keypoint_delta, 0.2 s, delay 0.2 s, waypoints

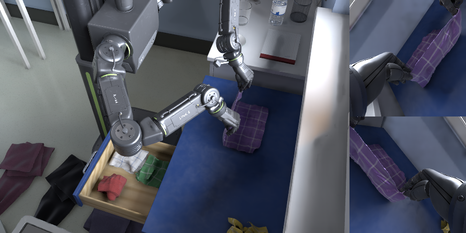R 167 1003 774, -5 100 0, 99 5 -12, 0, tips 12 40 103, 22 40 105, 3 43 106, -10 38 102, -23 40 92. L 237 1004 975, -4 100 3, -78 -5 62, 0, tips 12 -39 105, 17 -45 106, 3 -40 106, -11 -38 103, -23 -40 91. Base. Camera 1217, -2 77 64, 100 3 0

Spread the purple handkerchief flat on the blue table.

R568521479478495504477499503t503517492i494491496m501492496r500500500l500501500 L567520473480497512481500514t504477490i499516493m501507496l500500500 B500500500
